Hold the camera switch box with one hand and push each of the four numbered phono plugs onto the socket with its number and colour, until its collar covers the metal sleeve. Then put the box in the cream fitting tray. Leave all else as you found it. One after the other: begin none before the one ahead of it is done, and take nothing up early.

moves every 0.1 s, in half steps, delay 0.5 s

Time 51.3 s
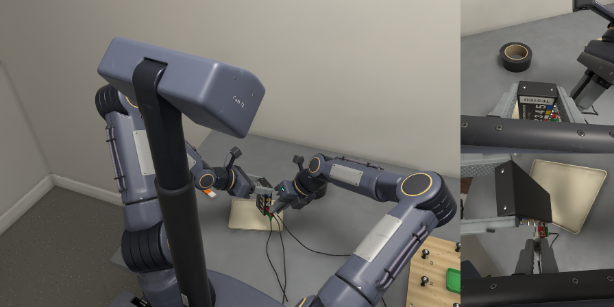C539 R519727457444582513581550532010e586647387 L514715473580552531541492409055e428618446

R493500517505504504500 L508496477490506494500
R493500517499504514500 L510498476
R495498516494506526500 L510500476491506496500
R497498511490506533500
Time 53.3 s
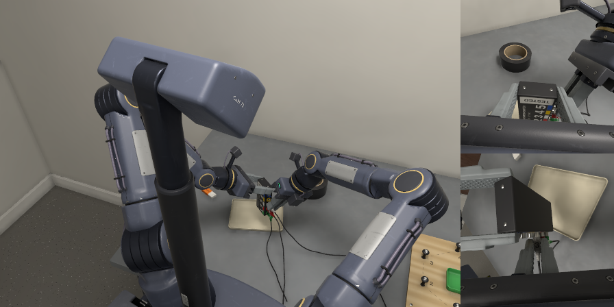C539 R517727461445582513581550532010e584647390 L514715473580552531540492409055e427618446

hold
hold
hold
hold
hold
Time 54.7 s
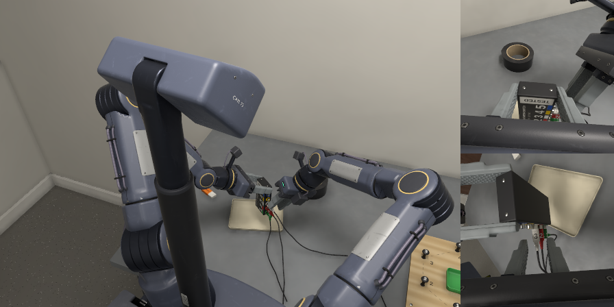C539 R521724459445582513581550532028e586646387 L514715474579552532541494409055e428617446

R601530443512514471500
R602534440507510483500
R598540442506508490500
R593544445509508491500
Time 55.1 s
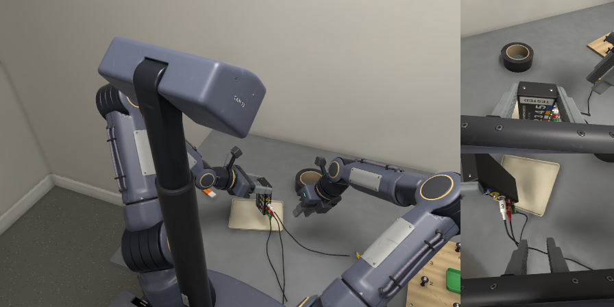C539 R541725449463590523591531529028e589634372 L514715474579552532541494409055e428617446

R582544454507506492500
R563542466505504493500
R539538484
R518530495
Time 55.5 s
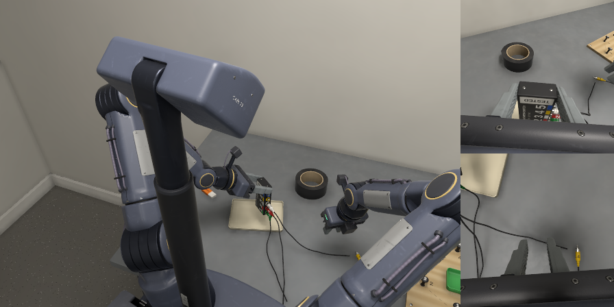C539 R563732438485593533597508522028e587625362 L514715474579552532541494409055e428617446

R506516499499500498500
hold
hold
hold
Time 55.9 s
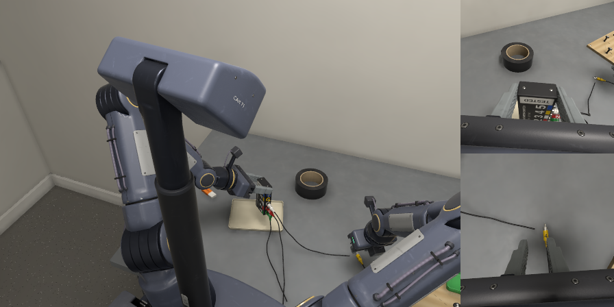C539 R580741428492592538598501518028e591628355 L514715474579552532541494409055e428617446

hold
R498500501
hold
hold
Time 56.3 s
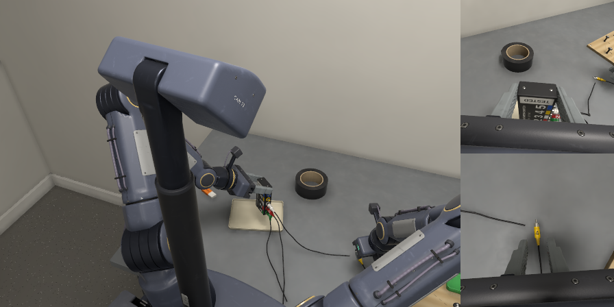C539 R583746428493592538598500518028e593630357 L514715474579552532541494409055e428617446

hold
R497512504500500500494
R497526511502500499500
R497536515 L499498498
R497536515503498501500
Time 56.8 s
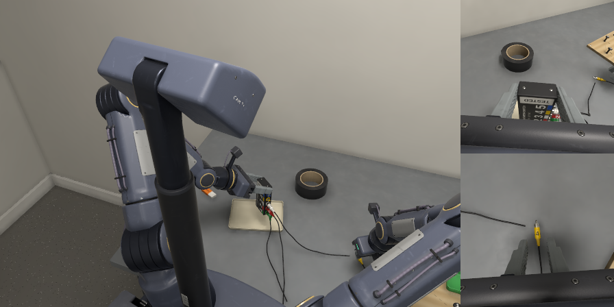C539 R583746428493592538598500518028e592630357 L514715474579552532541494409055e428617446

R497532511
R498522508
R497510504
hold
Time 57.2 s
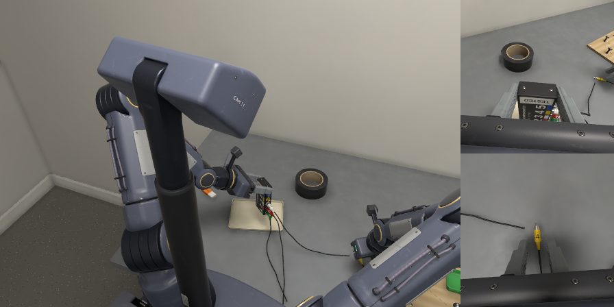C539 R582750430493592539598500518027e592632361 L514715474579552532541494409055e428617446

hold
R499498498500500500478
hold
hold
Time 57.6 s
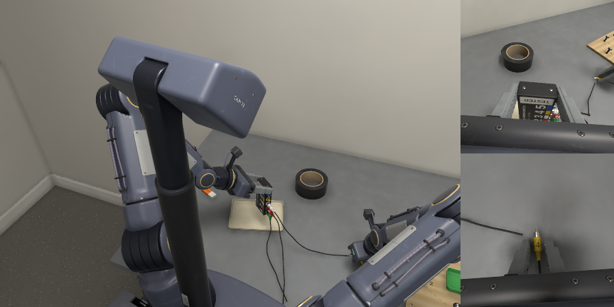C539 R582756433492591540598500519022e593636367 L514715474579552532541494409055e428617446

hold
hold
hold
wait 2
R496478500e501492486
